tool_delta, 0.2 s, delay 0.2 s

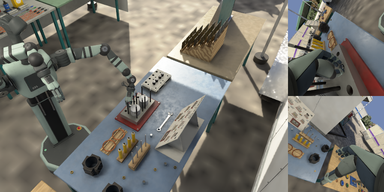R -465 872 822, 0 100 0, 67 0 -74, 81, tips 13 -10 103, 18 89 104, 3 90 105, -11 90 102. L -131 1356 1153, 13 99 -6, 32 2 95, 15, tips 14 -24 104, 20 -51 106, 6 -53 105, -8 -36 48. Base. Camera 1428, -1 74 68, 100 1 0

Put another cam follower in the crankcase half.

R500500500500500500500 L500500500500500500509t499503500i500494500m500496500r500502505 B500500500
